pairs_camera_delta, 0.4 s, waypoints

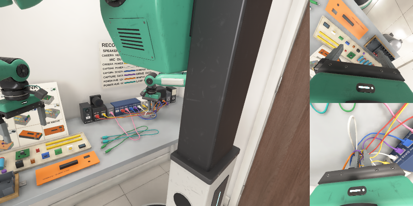R -24 41 1132, -2 89 46, -92 -20 33, 14. L -440 93 589, -6 92 39, -36 34 -87, 110. Base. Camera 548, 5 -92 -39

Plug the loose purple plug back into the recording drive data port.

R: position x=+23 y=-52 z=+2 rotation rx=+5.6 ry=+1.2 rz=+1.7 grip=+4 | L: position x=+0 y=+0 z=+0 | base forward=+0 left=+0 turn_left=+0.0
